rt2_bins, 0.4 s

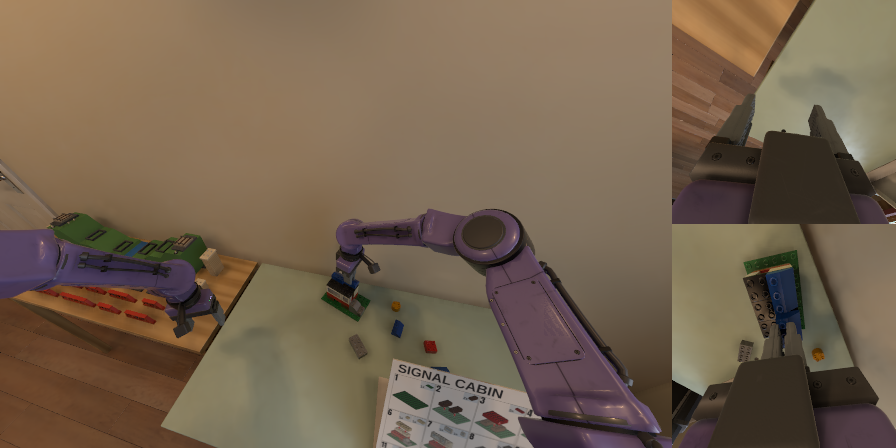R 583 -105 134, 0 0 -100, 76 -65 1, 9. L 475 325 141, 0 0 -100, 9 -100 0, 73. Base. Camera 134 -9 768, 75 -8 -65, -11 -99 0

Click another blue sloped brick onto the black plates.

0 129 129 124 128 128 128 254 128 128 128 128 128 128 56 128 128 128
